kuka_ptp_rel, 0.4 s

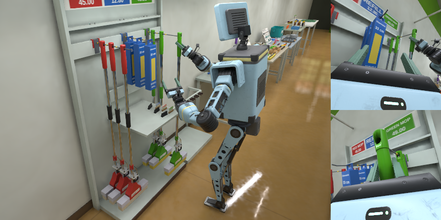R joints 66 18 -59 114 -49 -54 -102, 512 -12 569, 76 24 60, 29 -96 1, 34. L joints -7 63 -13 126 -118 -44 -11, 392 297 376, 70 -39 60, -50 -87 1, 92. Torso joints 518. Base. Camera -423 1621 961, 48 -75 -46, -84 -54 0

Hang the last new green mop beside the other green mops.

R: PTP_REL {A1 0.93, A2 -0.92, A3 1.25, A4 -8.19, A5 -2.75, A6 5.53, A7 5.63}
R: GRIP(0.0)
